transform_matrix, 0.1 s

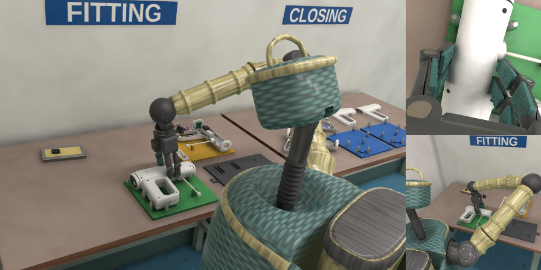R 597 -203 52, -4 -19 -98, -96 28 -2, 63. Camera -249 672 791, 57 -70 -44, -73 -67 12
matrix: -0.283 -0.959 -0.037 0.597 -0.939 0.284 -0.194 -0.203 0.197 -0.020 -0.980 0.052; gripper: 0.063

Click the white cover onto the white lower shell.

matrix: -0.282 -0.959 -0.037 0.597 -0.939 0.284 -0.194 -0.203 0.196 -0.020 -0.980 0.051; gripper: 0.076
